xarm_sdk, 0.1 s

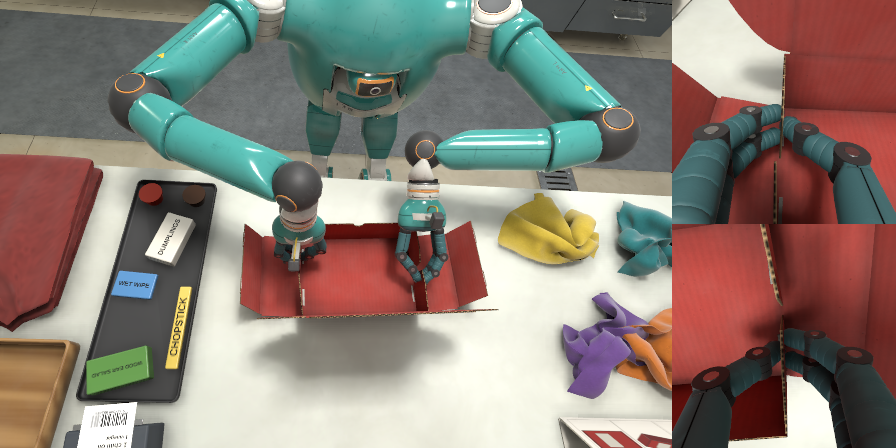R 542 -130 46, 7 1 -100, 1 -100 0, 0, tips 0 -7 145, 12 6 146, -12 6 147. L 576 101 61, 82 5 -58, 7 -100 0, 0, tips 0 5 145, 12 -8 146, -12 -8 146. Base. Camera 807 -104 742, -44 6 -90, -2 100 7
right.set_servo_cartesian([541.8, -130.5, 45.6, -179.7, -3.9, 0.7])
right.set_gripper_position(0)
right.move_thumb(0.0, -7.5, 144.7)
right.move_index(11.5, 6.2, 145.7)
right.move_middle(-11.5, 5.8, 146.8)
left.set_servo_cartesian([575.6, 101.4, 61.0, 180.0, -54.8, 3.8])
left.set_gripper_position(0)
left.move_thumb(0.0, 4.8, 144.9)
left.move_index(11.5, -8.1, 146.3)
left.move_middle(-11.5, -8.2, 145.9)
base.move(0.0, 0.0, 0.0)

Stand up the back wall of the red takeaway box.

right.set_servo_cartesian([542.0, -130.4, 45.4, -179.7, -3.9, 0.7])
right.move_thumb(0.0, 9.1, 135.4)
right.move_index(11.5, -4.5, 141.0)
right.move_middle(-11.5, -10.7, 138.8)
left.set_servo_cartesian([570.8, 100.0, 55.8, 179.8, -59.6, 4.2])
left.move_thumb(0.0, -19.1, 130.6)
left.move_index(11.5, 9.9, 136.9)
left.move_middle(-11.5, 9.2, 137.4)
base.move(0.0, -0.1, 0.0)
